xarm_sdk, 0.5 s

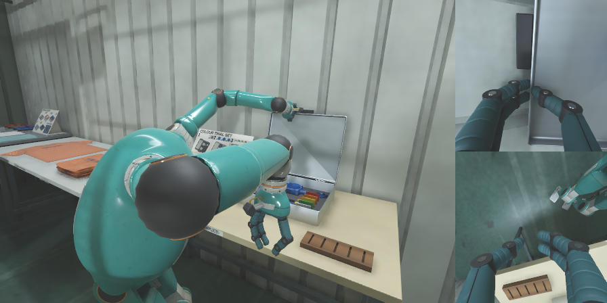R 330 -298 151, 0 0 -100, -58 82 0, 22, tips 0 -20 145, 12 18 146, -12 19 146. L 664 494 394, 60 77 -23, -14 -18 -97, 0, tips 0 8 144, 12 -8 146, -12 -7 147. Base. Camera 177 -792 511, 10 96 -25, 100 -10 1
right.set_servo_cartesian([330.3, -297.6, 150.5, 179.8, -0.1, -144.7])
right.set_gripper_position(145)
right.move_thumb(0.0, -20.1, 145.4)
right.move_index(11.5, 18.3, 146.5)
right.move_middle(-11.5, 18.8, 146.4)
left.set_servo_cartesian([663.6, 493.6, 393.6, -103.1, 0.3, -37.9])
left.set_gripper_position(0)
left.move_thumb(0.0, 8.3, 144.4)
left.move_index(11.5, -7.5, 146.1)
left.move_middle(-11.5, -7.4, 146.6)
base.move(0.0, 0.0, 0.0)

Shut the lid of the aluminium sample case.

right.set_servo_cartesian([329.9, -297.6, 150.8, 179.9, -0.1, -144.7])
right.set_gripper_position(148)
right.move_thumb(0.0, -20.2, 145.3)
right.move_index(11.5, 18.4, 146.4)
right.move_middle(-11.5, 19.2, 146.3)
left.set_servo_cartesian([643.9, 470.1, 398.3, -98.8, -0.1, -37.5])
left.move_thumb(0.0, -5.7, 137.4)
left.move_index(11.5, 4.5, 141.1)
left.move_middle(-11.5, 6.2, 140.5)
base.move(-0.1, 0.0, 0.0)
